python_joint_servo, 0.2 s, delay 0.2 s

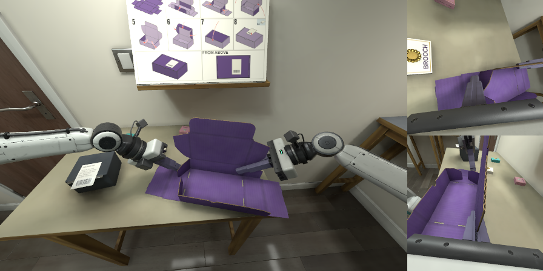R joints 60 50 -68 98 113 -57 -58, 471 -73 40, 1 79 -62, 100 -2 0, 2. L joints 90 67 -104 120 91 -40 53, 451 154 27, 29 -55 -78, -2 -82 57, 0. Torso joints 340. Base. Camera 154 13 458, 75 12 -65, 15 -99 0
right.servo_j([1.040, 0.880, -1.181, 1.702, 1.979, -0.997, -1.020])
right.gripper.move(0.002)
left.servo_j([1.562, 1.172, -1.819, 2.092, 1.590, -0.695, 0.922])
left.gripper.move(0.000)
torso.move(0.340)
base.move(0.000, 0.000, 0.000)

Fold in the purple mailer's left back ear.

right.servo_j([1.037, 0.883, -1.180, 1.707, 1.975, -0.988, -1.016])
right.gripper.move(0.000)
left.servo_j([1.509, 1.069, -1.811, 2.243, 1.131, -0.676, 1.422])
